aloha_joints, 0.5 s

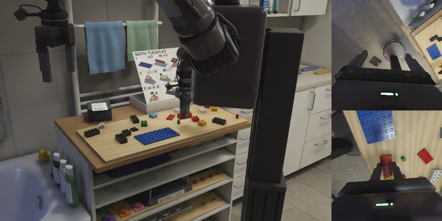R joints -33 132 -39 127 -8 -3 83, 226 -438 89, 0 0 -100, 63 -77 0, 30. L joints 150 32 -134 102 -75 45 146, 470 208 424, 0 0 -100, 0 -100 0, 110. Torso joints 845. Base. Camera 29 937 618, 19 -92 -35, -98 -21 1
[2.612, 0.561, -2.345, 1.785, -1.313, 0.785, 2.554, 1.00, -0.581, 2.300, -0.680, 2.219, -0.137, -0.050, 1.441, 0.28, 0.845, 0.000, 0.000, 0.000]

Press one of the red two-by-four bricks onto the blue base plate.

[2.615, 0.561, -2.344, 1.786, -1.315, 0.787, 2.554, 1.00, -0.820, 2.262, -0.146, 2.199, -0.428, -0.119, 1.589, 0.00, 0.844, 0.000, 0.000, 0.000]
